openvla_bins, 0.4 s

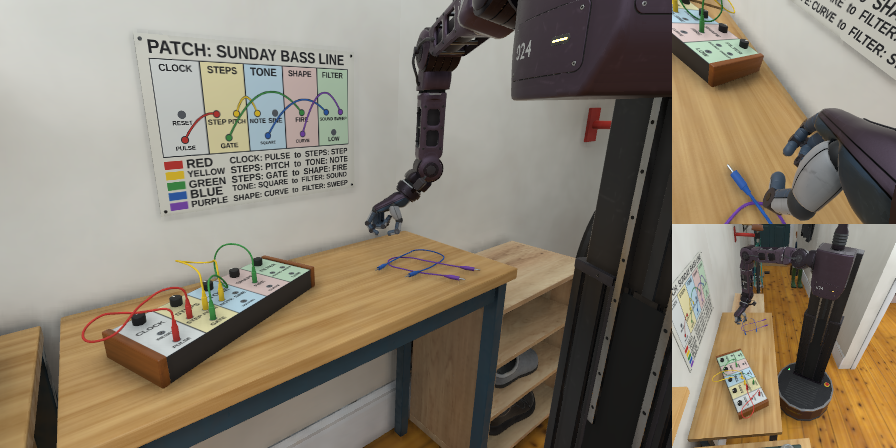R 119 31 952, -6 100 4, -94 -7 32, 11, tips 14 23 90, 14 56 92, 6 36 62, -8 34 55, -18 33 50. Base. Camera 378, -2 -96 -28

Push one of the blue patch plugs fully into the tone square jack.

137 142 136 99 172 160 36 128 128 128 128 128 128 128 128 128 128 128 128 128 128 128 128 128 128
